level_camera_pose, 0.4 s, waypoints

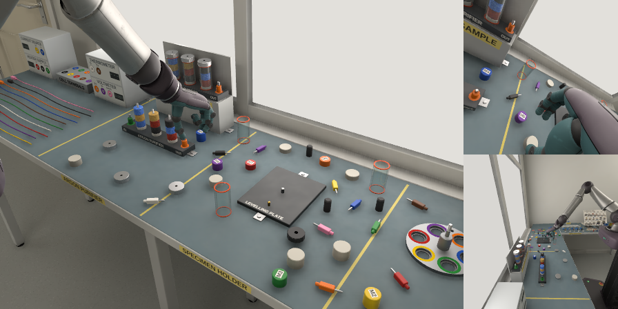R -117 518 907, 0 100 0, 80 -1 60, 47, tips 15 16 124, 23 78 125, 6 78 125, -10 40 66, -22 39 60. Base. Camera 665, -2 55 84, 100 4 0
R471630477500600500580499560047t500500500i500500500m500500500r500500500l500500500 B500500500

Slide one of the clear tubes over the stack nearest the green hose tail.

R487632445500600500595500531047r500500499l501500500
